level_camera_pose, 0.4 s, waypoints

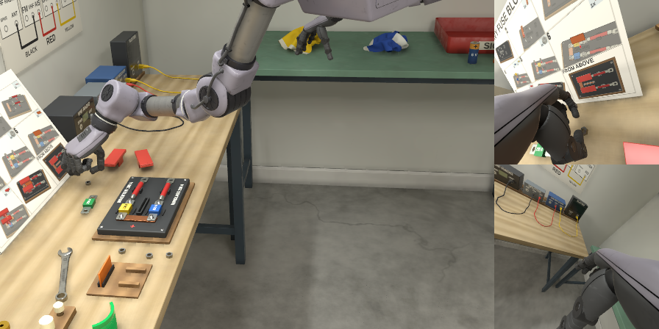R 202 538 1821, 0 100 0, -78 0 62, 96, tips 15 -12 123, 26 105 124, 5 106 125, -16 106 122, -40 102 103. L -425 678 1282, 0 100 0, 91 0 42, 11, tips 16 -28 109, 22 -64 110, 5 -43 75, -11 -40 66, -27 -38 60. Base. Camera 704, -1 46 89, 100 3 0
R551634705500600500422500562096t500500500i500500500m500500500r500500500l500500500 L394670570500600500591500542011t500500500i500500500m500500500r500500500l500500500 B500500500

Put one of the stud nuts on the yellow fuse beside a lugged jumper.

L394675570500600500588500548011t500501500i500499499r500501500
